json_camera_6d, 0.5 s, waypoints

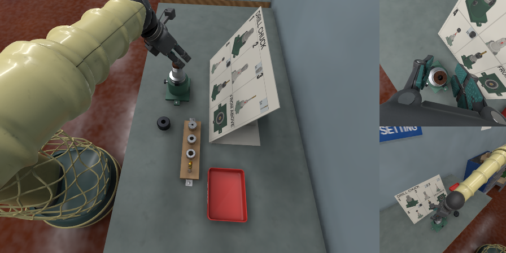R -40 -248 665, 41 12 90, 59 72 -36, 52. Camera 668, 1 -45 -89
{"arm": {"position": [-0.040, -0.248, 0.665], "rotation": [0.695, -0.681, -0.230, 0.589, 0.723, -0.361], "gripper": 0.052}}

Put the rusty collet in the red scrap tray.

{"arm": {"position": [-0.040, -0.243, 0.673], "rotation": [0.692, -0.683, -0.235, 0.592, 0.723, -0.357], "gripper": 0.052}}
